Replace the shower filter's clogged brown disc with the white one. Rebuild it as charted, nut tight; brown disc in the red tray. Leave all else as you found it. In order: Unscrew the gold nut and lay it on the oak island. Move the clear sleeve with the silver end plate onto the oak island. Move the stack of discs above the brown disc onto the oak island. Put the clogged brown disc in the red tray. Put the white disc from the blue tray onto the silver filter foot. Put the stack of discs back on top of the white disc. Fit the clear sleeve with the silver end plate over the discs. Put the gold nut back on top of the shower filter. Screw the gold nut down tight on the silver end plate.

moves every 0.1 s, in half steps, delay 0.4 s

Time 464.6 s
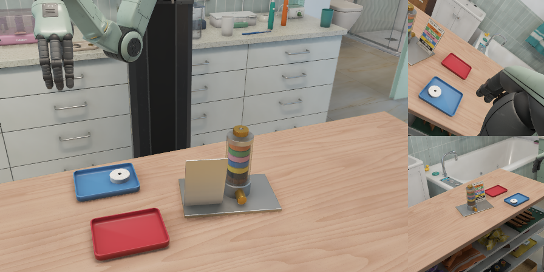C529 R420590484500600500527500404115t519487648i527625649m505626650r484626645e441595560

hold
Rm500498500
Ri497500500m500477498r500488501
Ri495500500m501448482r500451492
Ri493500499m502435455r502430465
Rm502453450r503440438
Rm502479464r504471444
Rm501495485r501494469
Rm501498492
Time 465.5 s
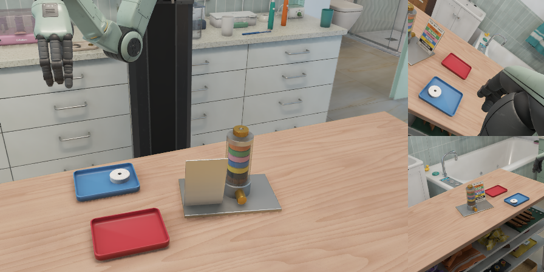C529 R420590484500600500527500404099t519487648i524624649m506586640r483593643e441595560

Rm500500494r500500498
R500494500
R500482500e500482500
R500466500e501466502
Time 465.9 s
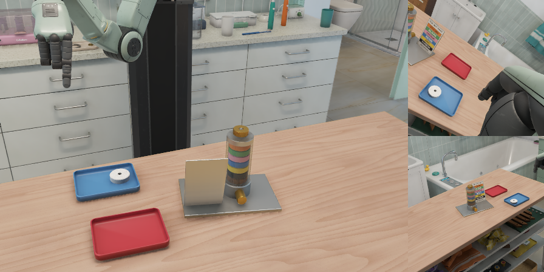C529 R420590484500600500527500404080t520487647i520621650m508552595r487548581e441595560

R500454500e500456500
R501448502e497454495
R500452500e497456497
R500458500e500458500
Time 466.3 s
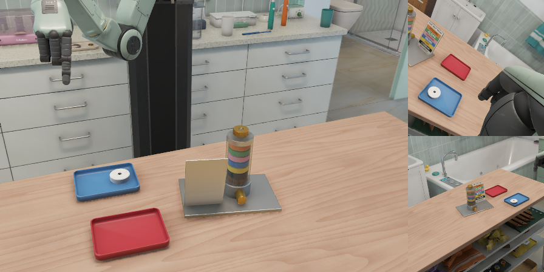C529 R420587484500600500527500404080t520487647i520621650m508553590r487548580e441594559

R500460500e500460500
R500466500e501462502
R500478500e506470508
hold
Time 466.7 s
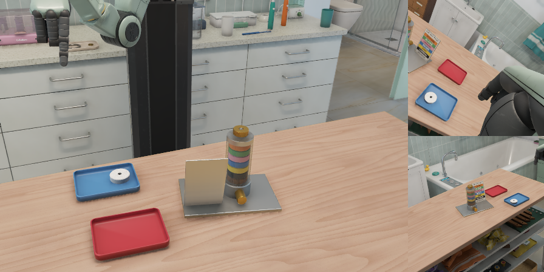C529 R420576484500600500527500404080t520487647i520621650m508553590r487548580e440584559

hold
hold
hold
hold
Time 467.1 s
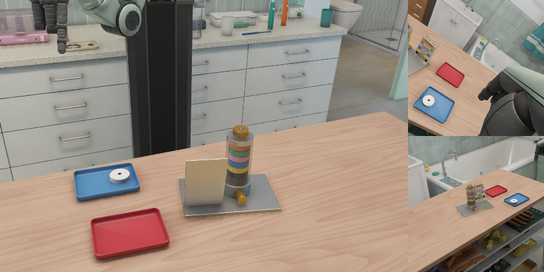C529 R420570484500600500527500404081t520487647i520621650m508553590r487548580e441576560

R518500497t500503501i500498500
R538502490500502500500t500506501i500494500
R564504481500504500500t500509501i500492500
R585506475500504500500t500511500i500493499
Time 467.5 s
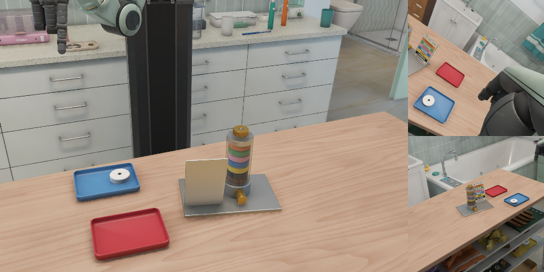C529 R420570484500600500527500404081t520487647i520621650m508553590r487548580e441575560

R598508472500504500500t500511500i500493499
R602508472500504500500t500511500i500492500
R602508472500504500500t500510500i500490500
R602508472500506500500t500511500i500489500
